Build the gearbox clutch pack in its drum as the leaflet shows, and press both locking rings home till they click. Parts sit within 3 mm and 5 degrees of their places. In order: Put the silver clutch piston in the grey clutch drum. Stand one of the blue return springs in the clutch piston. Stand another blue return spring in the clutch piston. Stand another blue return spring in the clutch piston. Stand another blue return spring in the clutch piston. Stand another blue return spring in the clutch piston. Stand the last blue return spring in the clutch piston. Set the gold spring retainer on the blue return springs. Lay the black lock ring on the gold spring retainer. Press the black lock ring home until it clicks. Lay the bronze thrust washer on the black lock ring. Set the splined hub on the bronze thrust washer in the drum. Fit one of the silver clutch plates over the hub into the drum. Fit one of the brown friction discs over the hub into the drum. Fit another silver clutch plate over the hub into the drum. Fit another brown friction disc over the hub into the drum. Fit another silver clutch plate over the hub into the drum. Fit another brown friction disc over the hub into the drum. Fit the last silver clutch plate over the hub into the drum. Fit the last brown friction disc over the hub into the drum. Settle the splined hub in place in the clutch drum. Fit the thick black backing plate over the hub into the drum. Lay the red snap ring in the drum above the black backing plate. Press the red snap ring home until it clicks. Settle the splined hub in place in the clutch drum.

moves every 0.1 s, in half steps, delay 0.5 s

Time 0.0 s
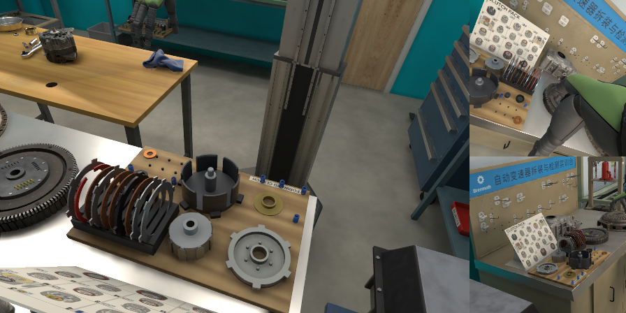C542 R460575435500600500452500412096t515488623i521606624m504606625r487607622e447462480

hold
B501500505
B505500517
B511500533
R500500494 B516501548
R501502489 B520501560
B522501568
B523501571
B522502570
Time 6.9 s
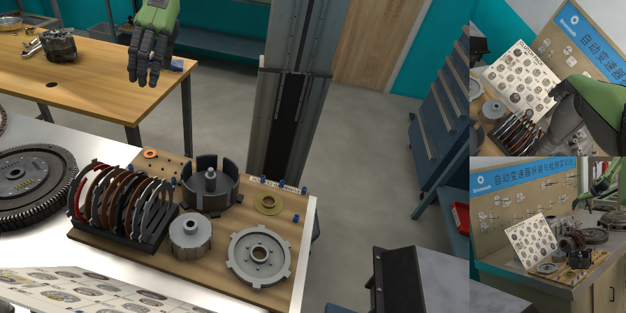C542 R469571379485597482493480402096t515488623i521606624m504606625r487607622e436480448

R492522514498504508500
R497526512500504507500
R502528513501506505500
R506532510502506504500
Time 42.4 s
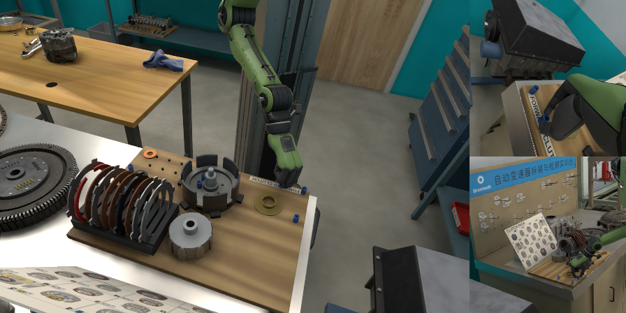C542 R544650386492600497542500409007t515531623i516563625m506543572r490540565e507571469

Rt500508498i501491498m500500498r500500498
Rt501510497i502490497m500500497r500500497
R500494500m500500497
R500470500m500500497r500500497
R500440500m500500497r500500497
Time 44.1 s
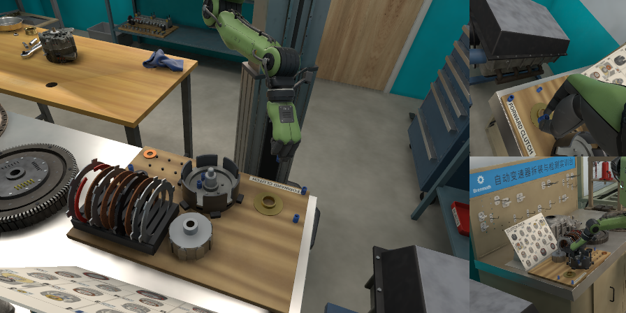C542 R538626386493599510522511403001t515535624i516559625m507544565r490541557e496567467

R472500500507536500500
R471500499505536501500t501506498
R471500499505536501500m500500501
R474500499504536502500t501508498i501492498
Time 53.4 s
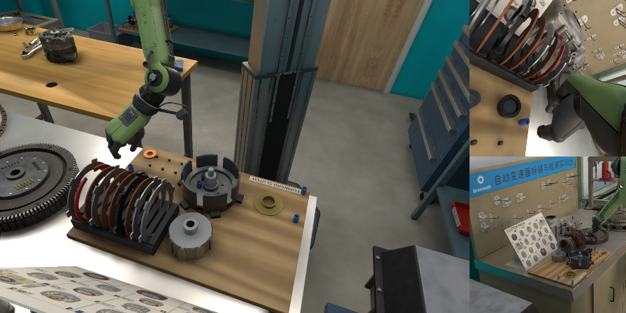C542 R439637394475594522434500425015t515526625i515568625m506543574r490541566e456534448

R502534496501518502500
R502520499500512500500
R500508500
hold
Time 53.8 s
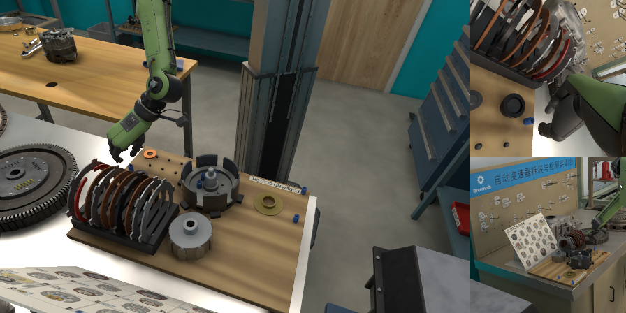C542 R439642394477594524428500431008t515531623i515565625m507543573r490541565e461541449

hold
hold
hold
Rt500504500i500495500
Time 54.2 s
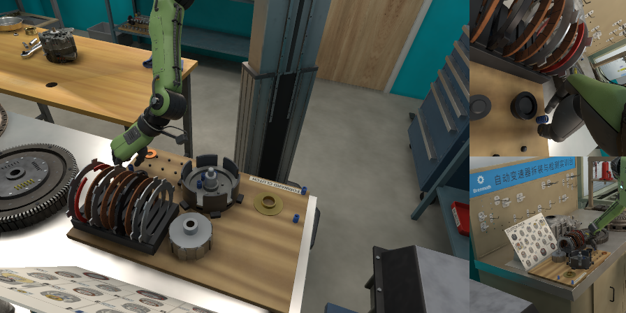C542 R440650393480594528420500441012t515528624i515566626m507543574r490541566e468550447

Rt500505500i500494500
Rt500505500i500494500
Rt499504500i500495500
Rt500501500i501497499
Rt500506498i501492497m500500498r500500498
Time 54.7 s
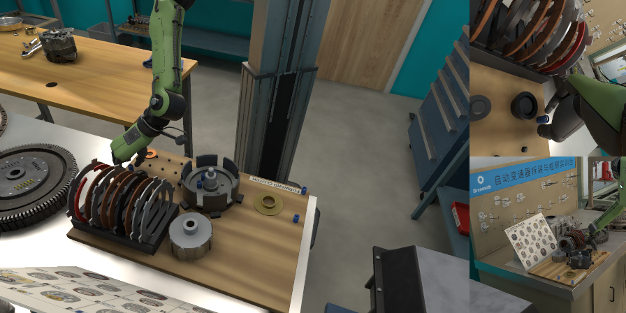C542 R440650393480594528419500441011t515528624i515566626m507543574r490541566e468550446

R500496500t501509497i502491497m500500497r500500497
R500480500501490502500i501492498m500500497
R501462502501480502500m500500497r500500497
R502446503504472502500m500500497r500500497
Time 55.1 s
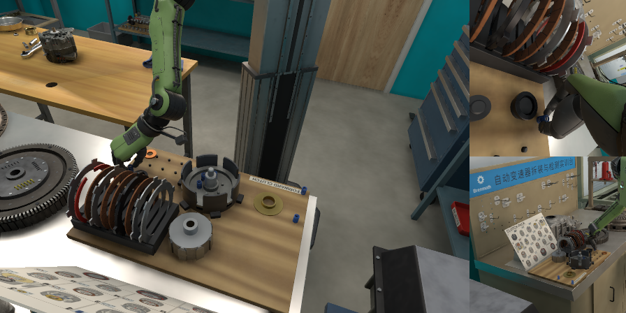C542 R440650393480594528419500441003t515533624i516559626m507543574r490541566e468550446

R504438502508468505500m500500497
R507436500510466506500m500500497r500500497
R514442496510468506500
R535452488503484505500t501507498m500500497r500501497
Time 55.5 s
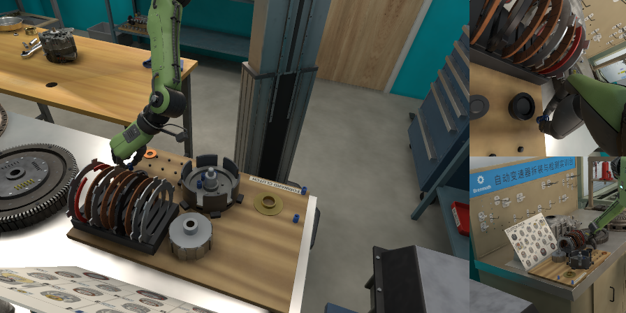C542 R440647393478594527422500437001t515534624i516558625m507543571r490541563e466548447

R552462481495504503500
R553476480489520502500m500500497r500501498
R549490480487528501500
R547500481487532498500
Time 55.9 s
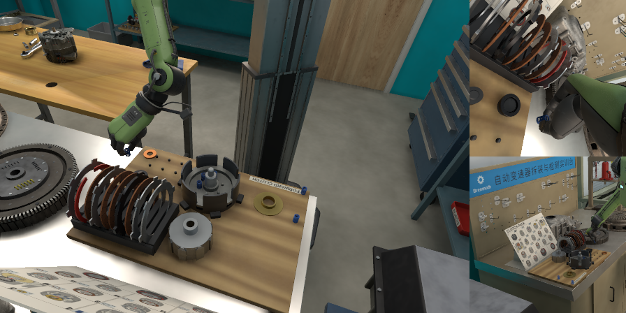C542 R440633393469591525440501420001t515534624i516558625m507544568r490541560e456534447

R547500481486534497500m500501499r500501499
R550500479488534495500
R552500478491534496500
R554500477491534496500
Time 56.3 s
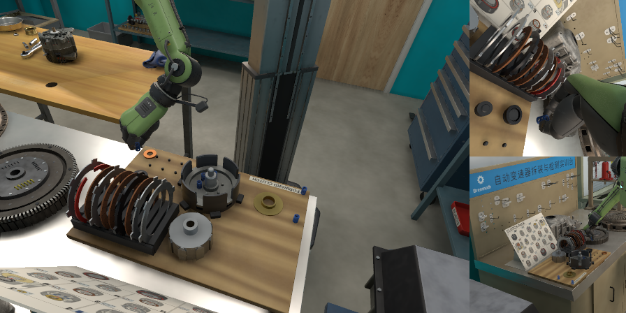C542 R451626389468592523434496425002t515534624i516558625m507544564r490542557e456533445

R556498476490534494500
R559498474491534493500
R564500474493534492500
R565502473495534491500
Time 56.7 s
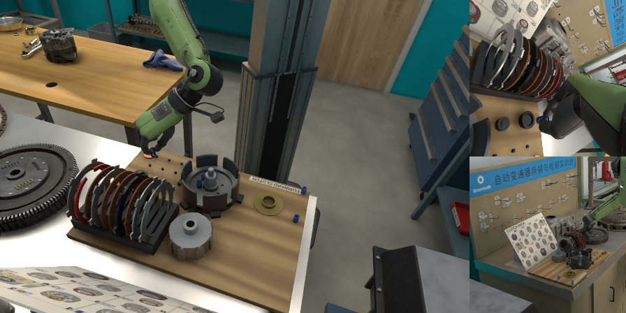C542 R461627385476595522419492442002t515534624i516558625m507545563r490543556e461542445

R567502472495534491500
R565508473499536491500
R557518475505534492500
R543530479510532494500
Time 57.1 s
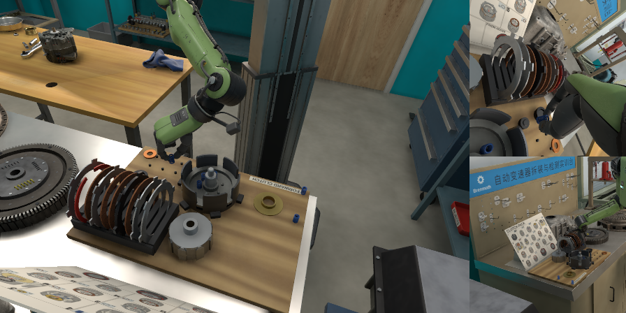C542 R475626379487597520405494468002t515534624i516558625m507545563r490543556e474556441

R530540484514530496500
R517544490516526500500
R506538494516520500500
R501522497510512501500
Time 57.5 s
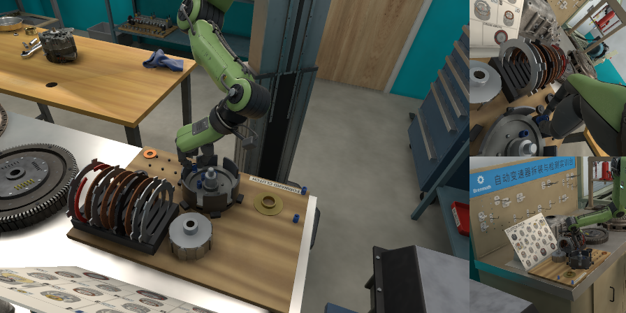C542 R488628374497598521400499491002t515534624i516558625m507545563r490543556e485563435

hold
hold
hold
hold
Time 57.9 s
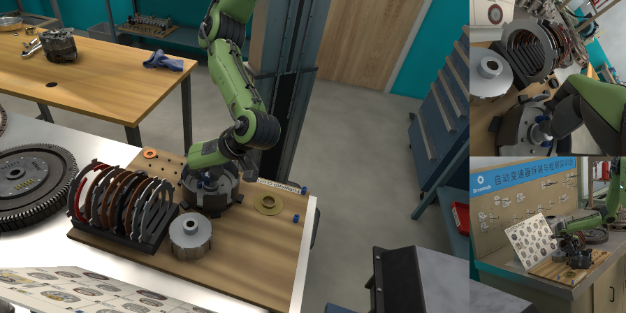C542 R493636371504595531401501512002t515534624i516558625m507545563r490543556e498568424

R500514500500504500500
R500526500500506500500
R500526500500506500500
R500518500500506500500
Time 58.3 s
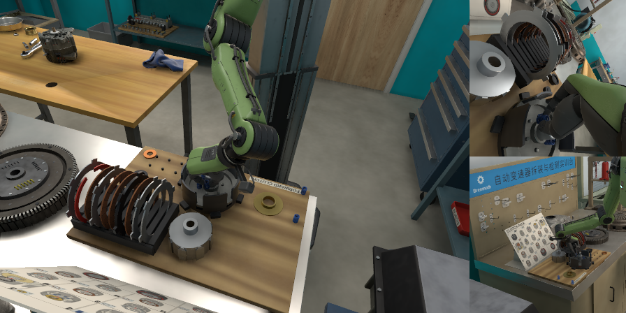C542 R493638371506594534401500515002t515534624i516558625m507545563r490543556e501568420

R500516500500506500500
R500514500
hold
R501502502
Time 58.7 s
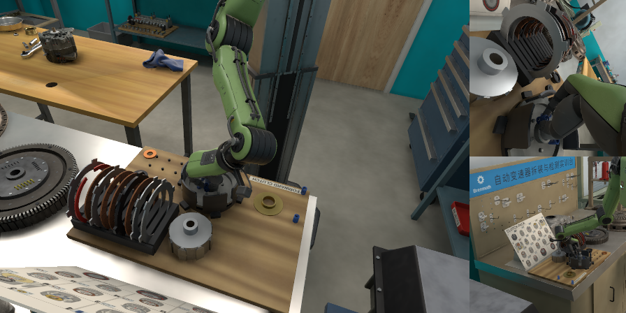C542 R493641371507594534402500518002t515534624i516558625m507545563r490543556e502569419

hold
hold
Rt501505499i501494498
Rt500502500i500498500
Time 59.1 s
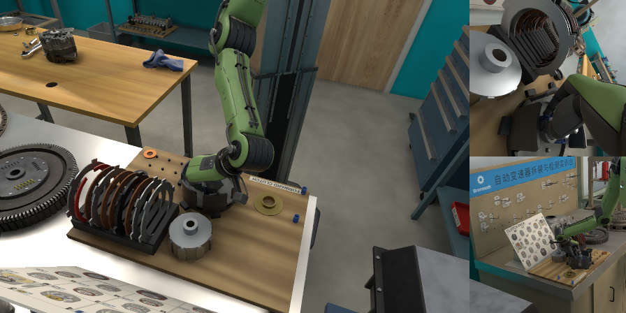C542 R493645371508594534402501521002t515534624i516558625m507545563r490543556e504569417

Rt500499500i500501500
Rt500498500i500502500
Rt500497500i500503500
Rt500496500i499504500
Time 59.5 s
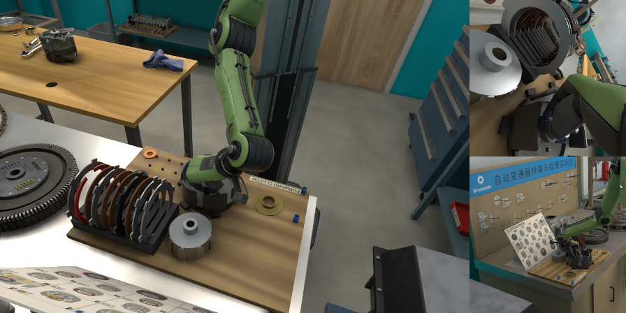C542 R493645371508594533402501521002t515534624i516558625m507545563r490543556e505569417

Rt500494500i499508500m500500502r500498504
Rt500496500m500499507r500497506
Rm500499505r500497507
Rt500499500r500499506
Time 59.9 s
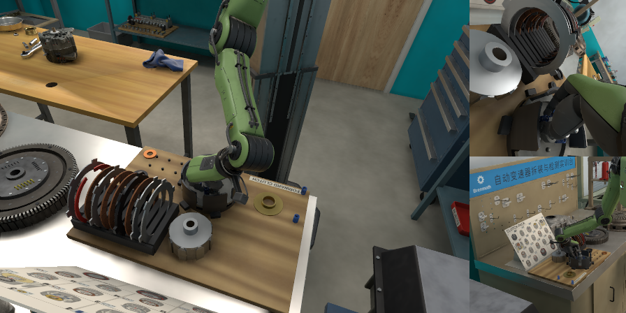C542 R493645371508594533402501521006t515532624i516560626m507545563r490543556e505569417

R500498500m499499504
R500484500500496500500
R500466500498490501500r500501501
R500450500493482500500m500500502
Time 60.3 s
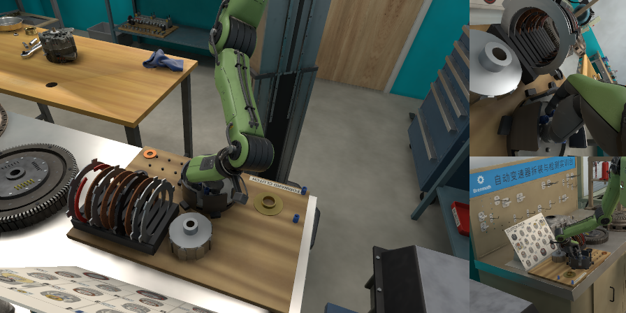C542 R493645371508594533402501521014t515527624i515568626m507544568r490540562e505569417

R504440502486478499500m500501502
R508438502478478499500
R519446500477480497500
R541462494475494494500
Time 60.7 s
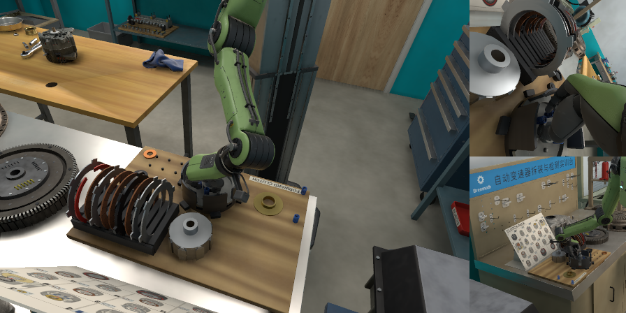C542 R493642371507594534402500519014t515526624i515568626m506542572r490540565e504569418

R564480485475510489500
R576494483477520486500
R579498481479524484500
R577504480484526484500
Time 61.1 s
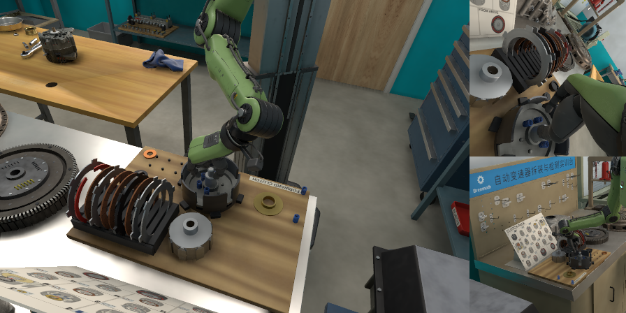C542 R495629371503598520400503502015t515526624i515568626m506543574r490541566e493567429

R572514480489528486500
R558530484502530492500
R544544488514528496500
R526546489519522500500
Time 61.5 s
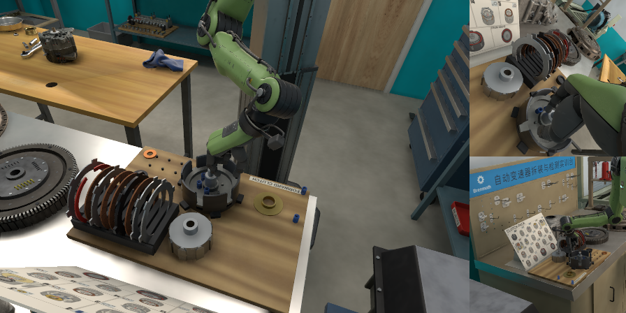C542 R510626367514599502402513512015t515526624i515568626m506543574r490541566e499570431

R512540493520514502500
R502522499513506502500
hold
R499500503
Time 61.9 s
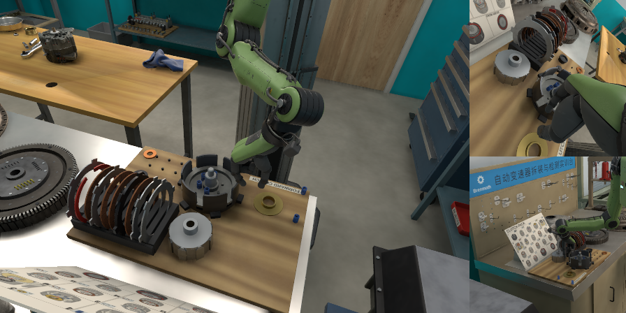C542 R522632363520598499407519533015t515526624i515568626m506543574r490541566e511573425

hold
B500500501
B500500511
B500500528
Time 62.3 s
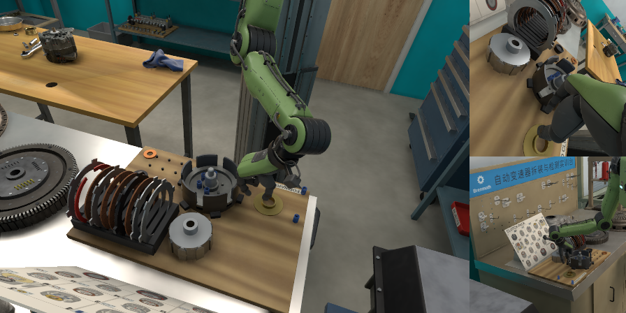C542 R524637363519598507410515540015t515526624i515568626m506543574r490541566e517572419

R502500499 B500500546
B500500556
B500500556
B500500547
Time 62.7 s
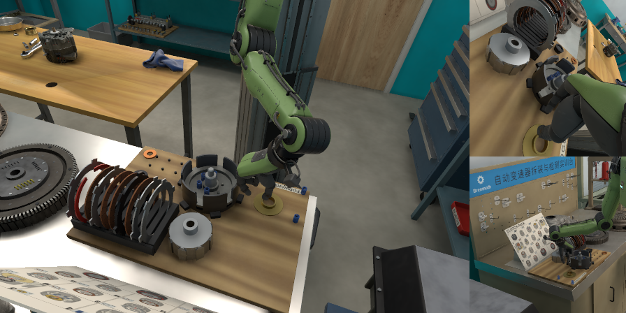C542 R525637363519598507409515539015t515526624i515568626m506543574r490541566e517572419

B500500531
hold
hold
R498500501
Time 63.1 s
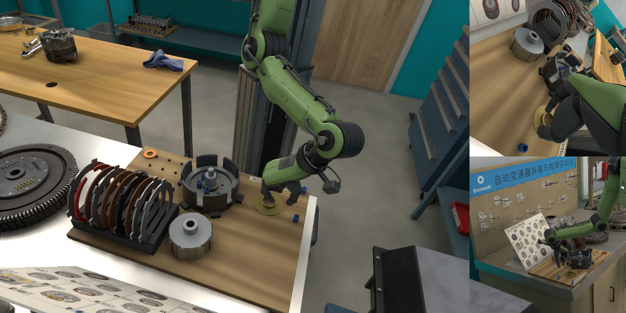C542 R540637359518598509405515527015t515526624i515568626m506543574r490541566e524572414

hold
hold
hold
R502510499508504504500t500501500i500497499
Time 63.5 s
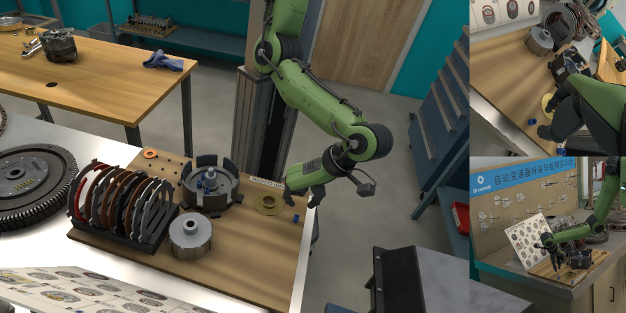C542 R549637357517598511403515520015t515526624i515568626m506543574r490541566e530572410

R501522497517508507500t501506499i501493498m500500499r500500499
R505530496522512509500t500502500i500497500m500501500r500499500
R505534496524512509500t500505499i500495499m500500499r500500499
R505532496522512508500t500506499i501494499m500500497r500500497
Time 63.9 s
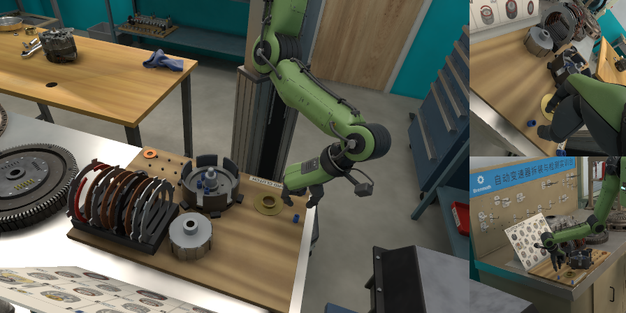C542 R549637357517598511403515520015t515526624i515568626m506543574r490541566e530572411

R502528499519512506500t500498501i500502501m500500501r500500501
R500528500512510504500i499505501
R499526503504506501500
hold
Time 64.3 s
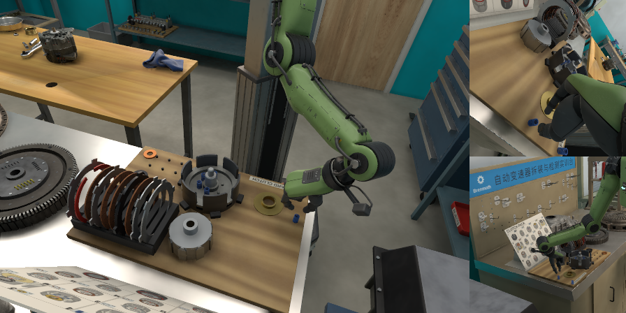C542 R549642357514597522404507528009t515529624i515564625m506543573r490540565e536570405

R499504503t500499500
hold
hold
Rt500506500i500496500
